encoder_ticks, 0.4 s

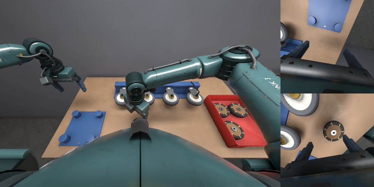R joints 89 12 -102 110 84 -79 -38, 334 18 124, 1 0 -100, -68 -73 -1, 94. L joints 106 68 -110 105 -85 83 36, 433 350 192, 1 -1 -100, 0 100 -1, 110. Torso joints 446. Base. Head 0 50. Camera 106 0 549, 64 0 -77, 0 -100 0
3062,2188,887,3303,3007,1152,1615,94,3256,2826,798,3247,1078,2995,2457,110,446,0,0,2048,2049,2616

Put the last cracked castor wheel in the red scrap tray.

3009,2205,833,3348,2923,1182,1744,110,3256,2826,798,3247,1078,2995,2457,110,446,0,0,2048,2050,2616
